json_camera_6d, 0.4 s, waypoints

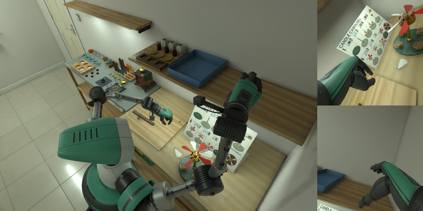R 262 -52 624, 23 -8 97, 51 -84 -19, 96, tips 15 -12 123, 21 106 124, 4 106 125, -13 107 122, -28 104 102. L 55 119 1222, 8 69 72, -99 11 1, 1, tips 15 -35 124, 16 -59 126, 7 -43 74, -10 -40 66, -21 -39 59. Base. Camera 1133, -9 -71 -70
{"right": {"position": [0.262, -0.052, 0.624], "rotation": [-0.827, -0.541, 0.154, 0.512, -0.837, -0.194], "gripper": 0.096, "thumb": [0.015, -0.012, 0.123], "index": [0.021, 0.106, 0.124], "middle": [0.004, 0.106, 0.125], "ring": [-0.013, 0.107, 0.122], "little": [-0.028, 0.104, 0.102]}, "left": {"position": [0.055, 0.119, 1.222], "rotation": [0.074, 0.714, -0.696, -0.994, 0.110, 0.007], "gripper": 0.001, "thumb": [0.015, -0.035, 0.124], "index": [0.016, -0.059, 0.126], "middle": [0.007, -0.043, 0.074], "ring": [-0.010, -0.040, 0.066], "little": [-0.021, -0.039, 0.059]}, "base": [0.000, 0.000, 0.000]}

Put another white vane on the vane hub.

{"right": {"position": [0.263, -0.052, 0.624], "rotation": [-0.826, -0.542, 0.154, 0.512, -0.837, -0.194], "gripper": 0.096, "thumb": [0.015, -0.012, 0.123], "index": [0.021, 0.106, 0.124], "middle": [0.004, 0.106, 0.125], "ring": [-0.013, 0.107, 0.122], "little": [-0.028, 0.104, 0.102]}, "left": {"position": [0.014, 0.081, 1.290], "rotation": [0.557, 0.596, -0.579, -0.829, 0.443, -0.341], "gripper": 0.001, "thumb": [0.015, -0.035, 0.124], "index": [0.015, -0.059, 0.126], "middle": [0.007, -0.043, 0.074], "ring": [-0.010, -0.040, 0.065], "little": [-0.022, -0.040, 0.059]}, "base": [0.000, 0.000, 0.000]}
